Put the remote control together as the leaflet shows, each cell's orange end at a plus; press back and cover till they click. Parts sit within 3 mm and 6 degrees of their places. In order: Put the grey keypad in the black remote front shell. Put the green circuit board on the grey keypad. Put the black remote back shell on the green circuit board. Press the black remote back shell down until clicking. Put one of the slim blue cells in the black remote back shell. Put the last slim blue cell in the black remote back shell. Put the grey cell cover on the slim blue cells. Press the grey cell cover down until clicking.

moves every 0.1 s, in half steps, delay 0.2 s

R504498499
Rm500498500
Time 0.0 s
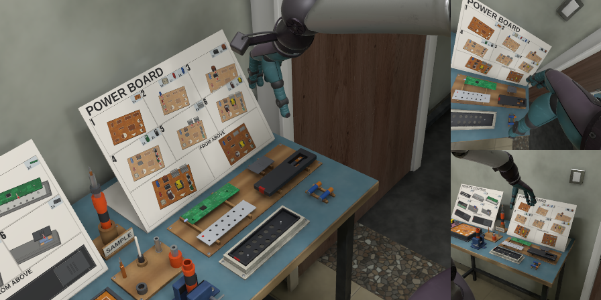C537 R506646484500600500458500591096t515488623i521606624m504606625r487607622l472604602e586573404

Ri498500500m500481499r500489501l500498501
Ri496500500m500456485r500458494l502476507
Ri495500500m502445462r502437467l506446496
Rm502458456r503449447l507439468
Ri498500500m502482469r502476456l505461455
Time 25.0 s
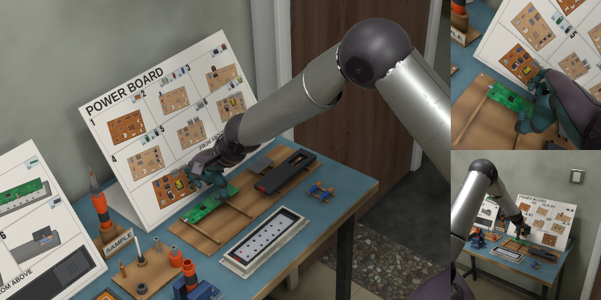C537 R471714497500600500430500571027t516518607i516576608m506543574r490540566l478539560e543603438

R502538498
R502530498
R502520498
hold
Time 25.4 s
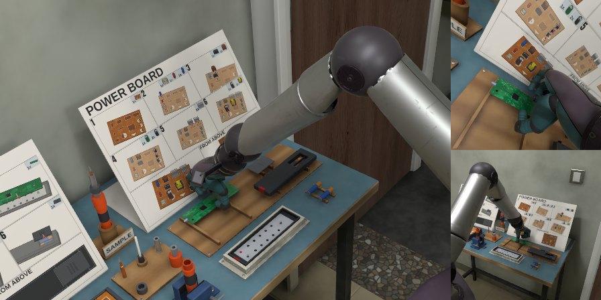C537 R471721497500600500430500572027t516518607i516576608m506543574r490540566l478539560e541606439

hold
hold
Rt500505500i500495500
hold
Ri500495500
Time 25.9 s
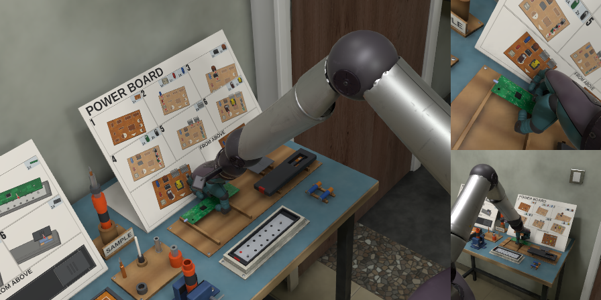C537 R471722497500600500430500572027t516518607i516576608m506543574r490540566l478539560e539608439

Ri500497500
Rt500498500i500499500
Ri500499499m500500498r500500498l501501498
Rt500501499i500497499m500500497r500500497
Rm500500497l501501498
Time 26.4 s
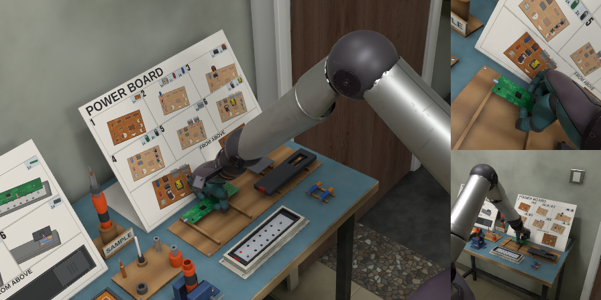C537 R471722497500600500430500572021t516521607i517571608m506543574r490540566l478539559e539608439

Rm500500497r500501498l500500498
R502492500i500498500
R502486500r500501499l500500499
R502476500
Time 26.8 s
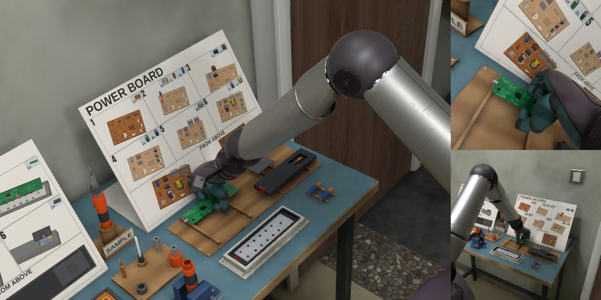C537 R471722497500600500430500572020t516522606i517570607m506544570r490541563l479540556e539608439

R502466498
R502462498
R502462498
R504472499
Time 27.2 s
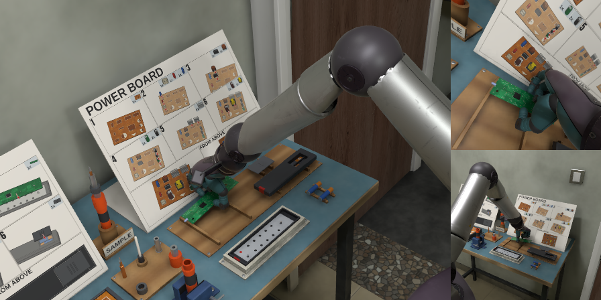C537 R471718497500600500430500572020t516522606i517570608m506544569r490541562l479540556e541605438

hold
hold
hold
hold
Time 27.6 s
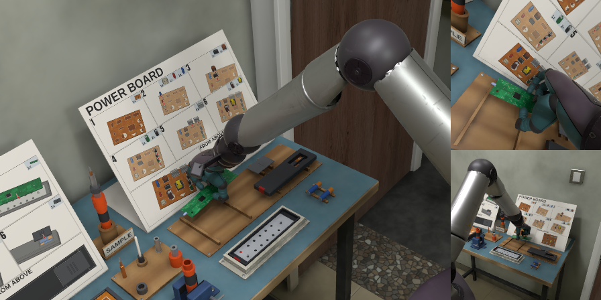C537 R471715497500600500430500572020t516522606i517570608m506544569r490541562l479540556e543603438

R512498488500500502500
R527496474497500504500
R546494455495498505500
R561494441493498507500
R573496429490498509500
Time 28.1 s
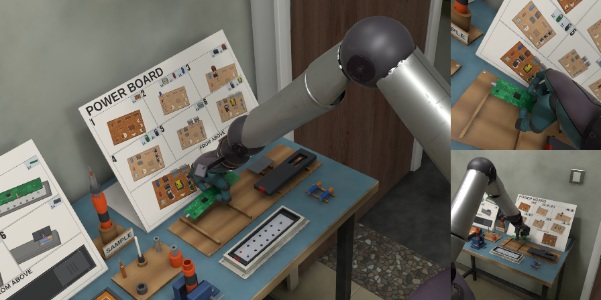C537 R473714495499600499430500572020t516522606i517570608m506544569r490541562l479540556e544602437

R578498422490498510500
R583498417490498510500
R583498417490500510500
R578502422490500509500
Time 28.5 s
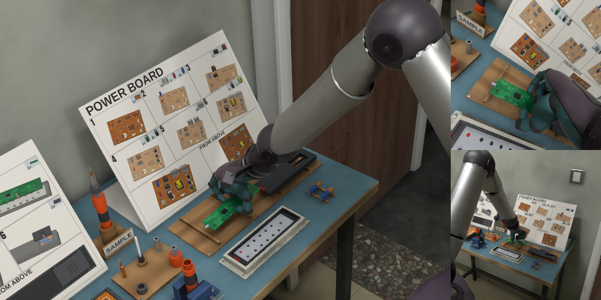C537 R485714483494600494429500571020t516522606i517570608m506544569r490541562l479540556e552594435

R568510432e531478487
R549522451495498503500e505494493
R529532472e486508502
R515530486e480514509
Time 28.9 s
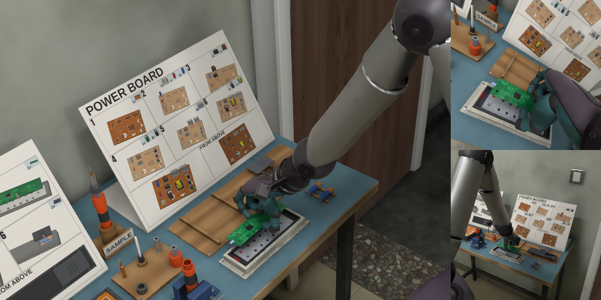C537 R497715471489599490429499571020t516522606i517570608m506544569r490541562l479540556e560588433

R507522495e485512508
R504510499e491506505
Re496504501
hold
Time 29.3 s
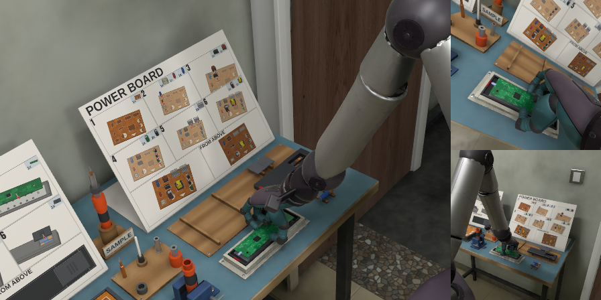C537 R499720468489599489429500570020t516522606i517570608m506544569r490541562l479540556e558590433

hold
hold
R500498498500502500500
hold
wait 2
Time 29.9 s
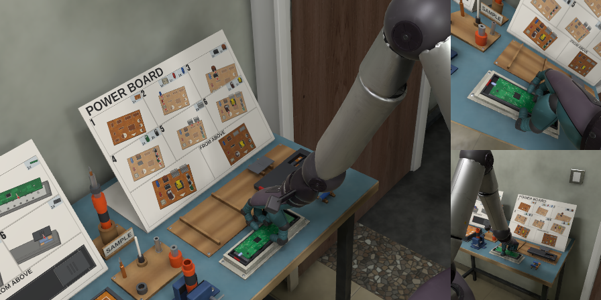C537 R499720468489599489429500571020t516522606i517570608m506544569r490541562l479540556e557590433

hold
Ri500499499
Rt501500500i500499500
Rt500498500i500502500
Rt499495500i499505500
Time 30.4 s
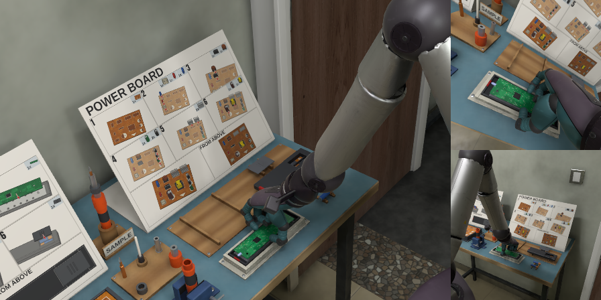C537 R499720468489599489429500571020t516522606i517570608m506544569r490541562l479540556e557590433

Rt499496500
Ri500504500m500500502r500500502l500500502
Ri500502500m500500503
hold
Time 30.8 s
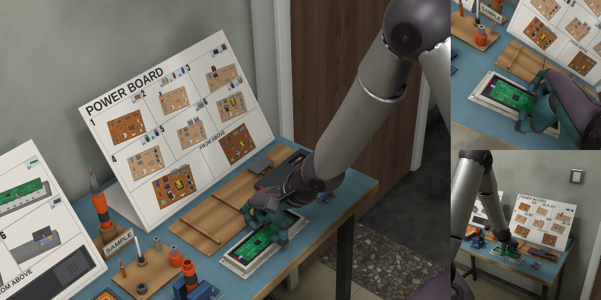C537 R499720468489599489429500571026t516518606i516574608m506544569r490541562l479540556e557590433

R502496498r500499501
R502488498
R502480500
R504472501m500500501r500500501l500499501
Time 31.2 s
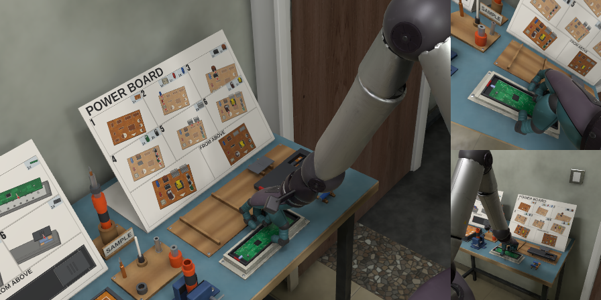C537 R499720468489599489429500571027t516518606i516576608m506544572r491541564l479540558e557590433

R504474501
Rm500500501
R502492498m500500501
hold
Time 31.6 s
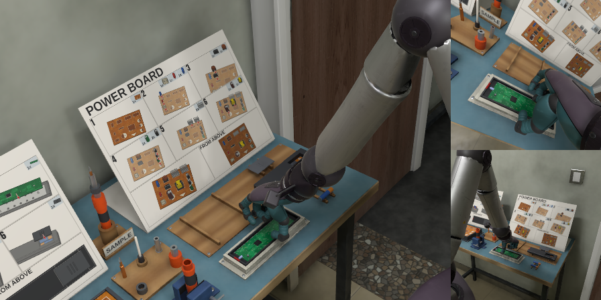C537 R499716468489599489429500571027t516518606i516576608m506543573r491540565l478539559e560588432

hold
hold
R503482505
R506466513500498498500t499495504i498506505
R515462541503498496500t499494505i499507506
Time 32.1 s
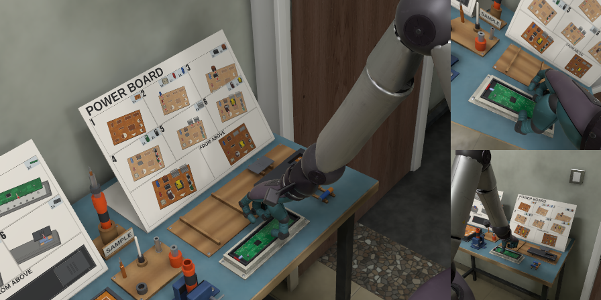C537 R499715468489599489429500571027t516518606i516576608m506543574r491540565l478539559e561587431

R525470569505498495500
R534484597507500495500t500497503
R538492612507500493500
R541498618507500493500
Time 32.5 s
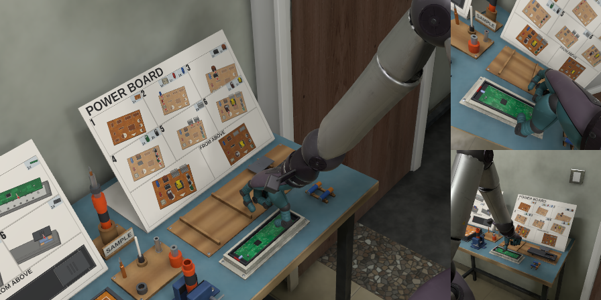C537 R501710476491599491429500570036t515512611i515583614m506543574r491540565l478539559e568586436

R542500621507498493500
R542500621509498493500
R541500617509498493500
R536500601507500493500
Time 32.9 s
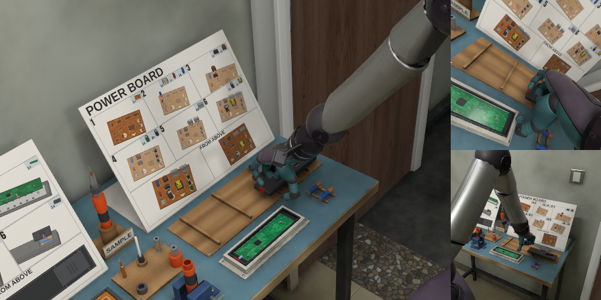C537 R508710496495600495428500570038t515511613i515583614m506543574r491540565l478539559e577591449

R530500584507500495500
R524500563
R519498546504500499500
R512498526502500498500
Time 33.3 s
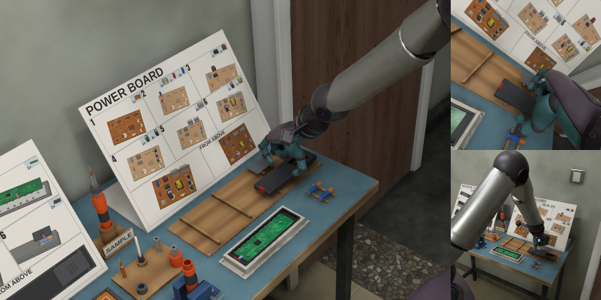C537 R513710513499600499428500569038t515511613i515583614m506543574r491540565l478539559e583596457

hold
hold
hold
R498518498
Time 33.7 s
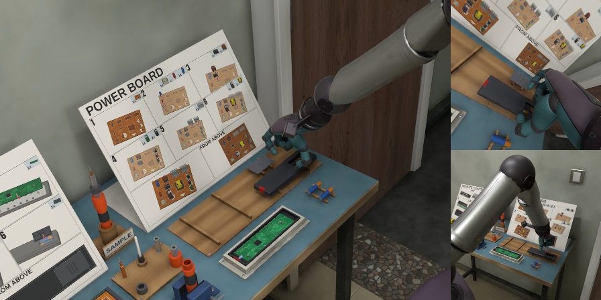C537 R515710517500600500428500569038t515511613i515583614m506543574r491540565l478539559e585597459

R498534500
R496548499
R498550500
R500540498
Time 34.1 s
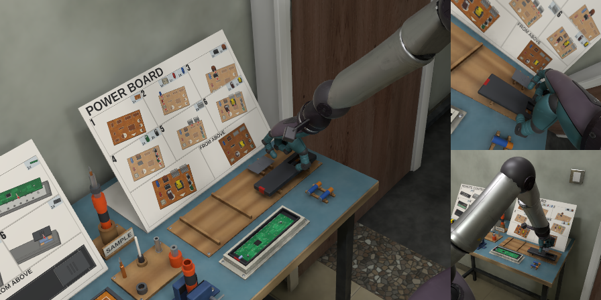C537 R514715518500600500428500569038t515511613i515583614m506543574r491540565l478539559e582599460

R502526498
hold
hold
hold
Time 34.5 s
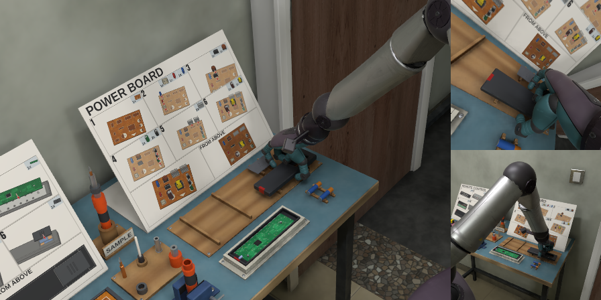C537 R514720517500600500428500569038t515511613i515583614m506543574r491540565l478539559e579602462

hold
Rt501506494i501495494
hold
Ri500495495
Rt500504498i500496499
Rt500501500i499500500
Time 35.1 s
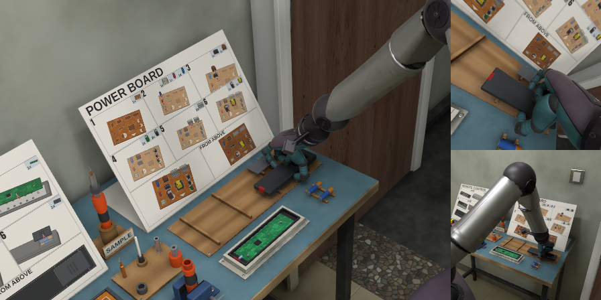C537 R514721517500600500428500569030t516516607i516578608m506543574r491540565l478539559e579602462

Rt500503500i500498500m500500499
Rt500505499i501495498m500500497r499500497l501501498
Rt500506499i501494498
R502496498m500500497l501501497
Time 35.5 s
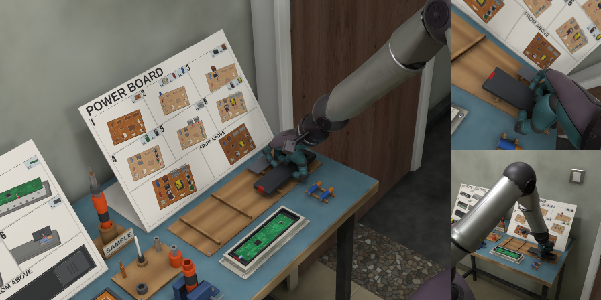C537 R514721517500600500428500569028t516517607i516578608m506543573r491540565l478539559e579602462

R502490498t501507498i501493498m500500497r500500497
R502480498m500500497l500500498
R502472498m500500497r500500497l500500498
R502464498
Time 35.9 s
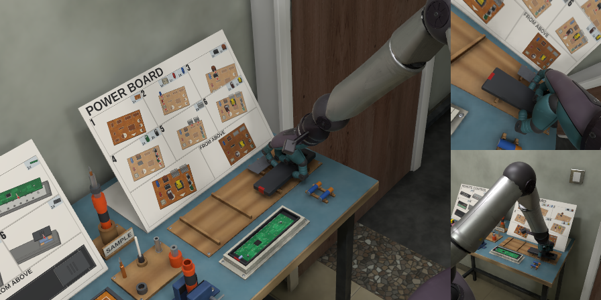C537 R514720517500600500428500569027t516518607i516577607m506544570r490540562l479540556e579601461

R500462498t500506499m500500497r500501497l500501498
R500466500
Rm500500497r500501498l500501498
hold
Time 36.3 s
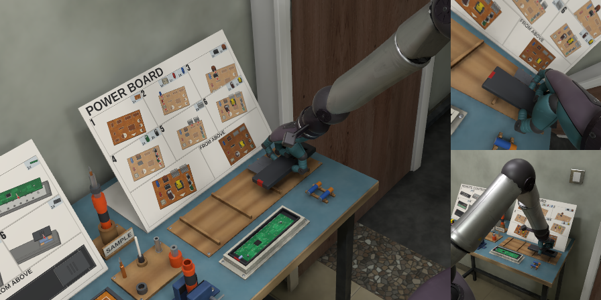C537 R514714517500600500428500569027t517519607i516577607m506544566r490541559l478540553e582598459

R502496498m500501498r500501498l500501498
hold
hold
R497496483
